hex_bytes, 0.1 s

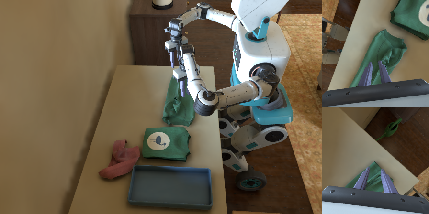R 51 957 1288, 0 100 -2, 89 1 46, 42. L 88 943 1012, 0 100 0, -87 0 -48, 24. Base. Camera 1790, -3 72 70, 100 5 0

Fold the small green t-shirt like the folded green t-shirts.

8118017FF824802723AC47F283181180080071ED0B800800800
